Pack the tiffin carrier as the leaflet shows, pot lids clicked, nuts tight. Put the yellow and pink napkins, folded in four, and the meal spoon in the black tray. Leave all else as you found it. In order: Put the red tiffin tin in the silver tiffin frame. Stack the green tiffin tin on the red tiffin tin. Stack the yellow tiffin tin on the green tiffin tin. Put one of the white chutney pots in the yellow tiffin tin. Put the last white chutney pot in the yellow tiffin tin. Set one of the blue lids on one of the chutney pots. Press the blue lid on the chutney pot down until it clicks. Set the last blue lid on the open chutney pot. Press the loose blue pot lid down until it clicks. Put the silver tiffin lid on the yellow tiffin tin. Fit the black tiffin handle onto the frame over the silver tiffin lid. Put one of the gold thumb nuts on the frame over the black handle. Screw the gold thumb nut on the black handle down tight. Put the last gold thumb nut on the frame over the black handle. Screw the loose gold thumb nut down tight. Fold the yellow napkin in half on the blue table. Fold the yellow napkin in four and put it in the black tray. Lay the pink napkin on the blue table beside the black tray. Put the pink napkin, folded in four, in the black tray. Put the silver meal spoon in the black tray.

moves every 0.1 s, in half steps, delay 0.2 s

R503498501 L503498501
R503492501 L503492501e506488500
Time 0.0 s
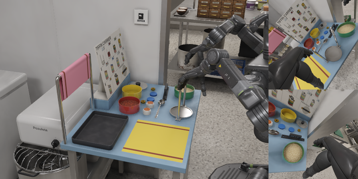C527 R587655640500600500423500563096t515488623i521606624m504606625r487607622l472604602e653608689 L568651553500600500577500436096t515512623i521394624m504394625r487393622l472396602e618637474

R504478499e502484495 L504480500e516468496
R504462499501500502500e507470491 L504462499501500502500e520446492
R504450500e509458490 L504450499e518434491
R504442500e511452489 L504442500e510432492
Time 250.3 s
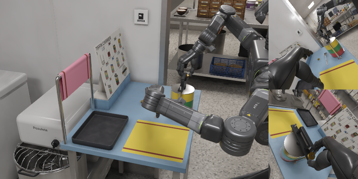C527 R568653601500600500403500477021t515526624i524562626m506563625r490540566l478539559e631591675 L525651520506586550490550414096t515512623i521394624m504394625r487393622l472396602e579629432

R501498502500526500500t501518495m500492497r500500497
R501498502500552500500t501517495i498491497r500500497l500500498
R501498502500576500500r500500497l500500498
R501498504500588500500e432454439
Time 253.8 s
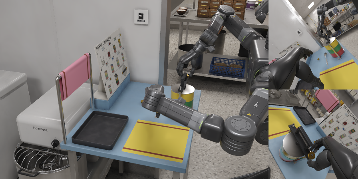C527 R568653601500600500402500478029t515524625i524569626m507568625r490540566l479539559e631591675 L525651521506586550490550414096t515512623i521394624m504394625r487393622l472396602e579628432

Rt500504500i499496500m500497500
Rt500506500i499494500m500495500
Rt500506500i500494500m500495500
Rt500500499i500494500m500495500
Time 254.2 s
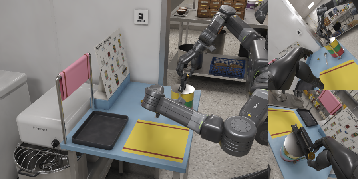C527 R568653601500600500403500477025t515526625i524566626m507566625r490540566l479539559e631591675 L525650520506586550490550414096t515512623i521394624m504394625r487393622l472396602e579629432

Ri500494500m500499500
Rt501507498i500498499m500498499
Rt501515497i499496498m499496498r500500498l500501498
Rt501517497m499495498r500500497l501500497
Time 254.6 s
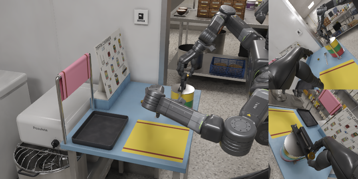C527 R568653601500600500403500477022t515526624i524561626m507564626r490540566l479539559e631591675 L525651520506586550490550414096t515512623i521394624m504394625r487393622l472396602e579629432

R501498502500504500500i499495499l501501497
R501498502500526500500i499494498m500494497r500500497l501501498
R499500503500552500500t501515496m500493497r500500497l501500498
R499500503500576500500t501516496i499493498m500492497l500500498
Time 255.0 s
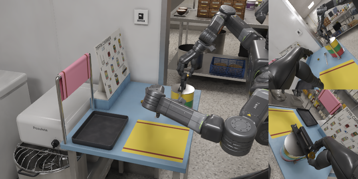C527 R568653601500600500401500484020t515529625i524562626m506564625r490540563l479540556e630590674 L526650521505587550490550414096t515512623i521394624m504394625r487393622l472396602e579629432

R500498504500590500500t501516495i499493498r500500497l500500498e431456440
R501498504500594500500t502518495i498492498m500491497l500500498
R501498504500596500500t502519494i498492497r500501497l500501498
R501500504500596500500l500501498e432472422
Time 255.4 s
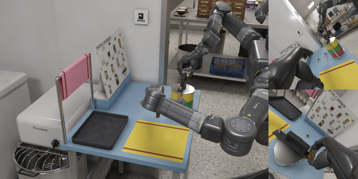C527 R568653601500600500409500542019t515529625i524562625m506564625r491540559l479540554e617583663 L525651520506586550490550414096t515512623i521394624m504394625r487393622l472396602e579629432

R502498506500594500500r499501498
R504498505500580500500
R504498505500562500500r499501499l500501499
R504498505502536499500
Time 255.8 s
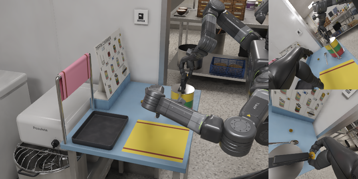C527 R568653601500600500454500589019t515529625i524562625m507564625r490541557l479541552e605579649 L525651520506586550490550414096t515512623i521394624m504394625r487393622l472396602e579629432

hold
R503498503500502500500r500502499
hold
hold
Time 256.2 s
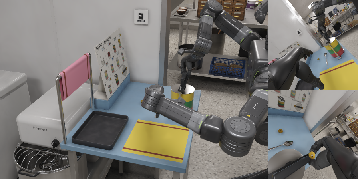C527 R568653601500600500469500595019t515528625i524562625m507563625r490543556l478542551e603579646 L525651520506586550490550414096t515512623i521394624m504394625r487393622l472396602e579629432

Rt500510498i499496499m500496499r500499500
Rt500499500i500499500m500499500
Ri500501500m500501500
Rt500499500i500502500m500502500
Rt500499500i500503500m500503500
Rt500498500i500503500m500503500
Rt500497500i500503500m500503500
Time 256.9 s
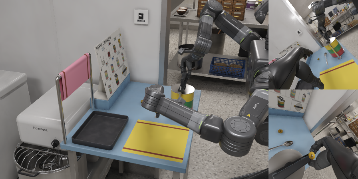C527 R568653602500600500469500595024t515526625i524564625m507565626r490542556l478542551e603579646 L525651521506586550490550414096t515512623i521394624m504394625r487393622l472396602e579629432

hold
Rt500499500i500502500r500499503l500499501
Rt500501500r500499504l501498505
R501498502500478500500r500499508l500499504
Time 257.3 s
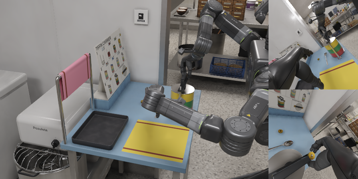C527 R568653602500600500468500595030t515523625i524567625m507569626r490542556l478542551e603579646 L525651521506586550490550414096t515512623i521394624m504394625r487393622l472396602e579629432

R501498502500440500500t500501499r500499506l501498504e529498534
R503500501498410501500l501498503
R503498501498394501500m499500500r500500502l501499503
R503498501500386500500r500500502e578532587
